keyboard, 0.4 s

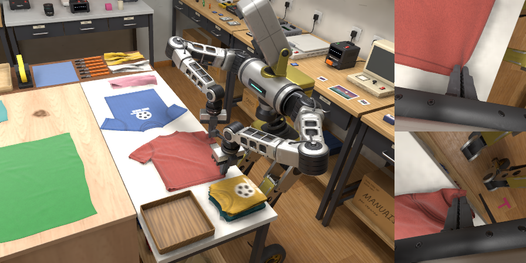R 109 888 1215, 0 100 0, 100 0 3, 2. L 149 885 980, -7 99 14, 90 0 44, 3. Base. Camera 1767, 3 58 81, 100 -5 0

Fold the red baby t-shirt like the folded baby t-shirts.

R> d11 r2 w11 e1 x2 L> d10 f1 w5 k1 z3
